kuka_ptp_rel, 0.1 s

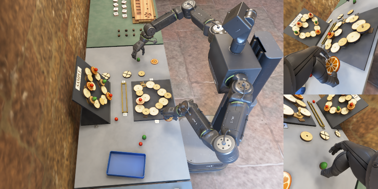R joints 83 76 -103 95 98 -35 -18, 519 -374 59, 0 1 -100, 86 50 0, 57, tips 13 4 104, 20 74 106, 5 74 106, -8 34 55, -18 33 50. L joints 87 67 -113 141 35 -54 63, 383 157 75, 0 1 -100, -87 50 0, 30, tips 13 -11 91, 12 -71 92, 5 -38 53, -8 -36 47, -18 -35 42. Torso joints 694. Base. Camera 598 868 1259, -5 -60 -80, -100 7 1

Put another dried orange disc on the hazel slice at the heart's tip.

R: PTP_REL {A1 -0.17, A2 -0.03, A3 0.00, A4 -0.13, A5 0.13, A6 0.15, A7 -0.21}
R: GRIP(57.2)
L: PTP_REL {A1 -0.87, A2 -5.82, A3 0.74, A4 -0.52, A5 -0.87, A6 -3.81, A7 4.05}
L: GRIP(15.3)
SET_torso({t1 1.0})
